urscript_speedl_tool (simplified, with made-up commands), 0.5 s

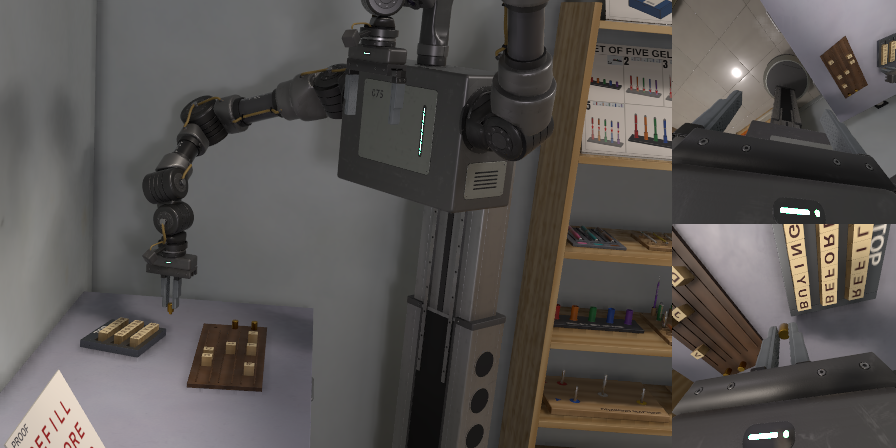R -337 721 1999, 0 100 0, -97 0 24, 14. L 81 185 1609, 0 100 0, -63 0 77, 110. Camera 1562, 2 24 97, 100 -8 0

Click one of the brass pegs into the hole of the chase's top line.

right: speedl(in_tool([0.173, 0.156, 0.001, 0.00, 0.00, 0.00]), a=5)
right: rq_move(255)
left: speedl(in_tool([0.000, 0.000, 0.000, 0.00, 0.00, 0.00]), a=5)
left: rq_move(0)
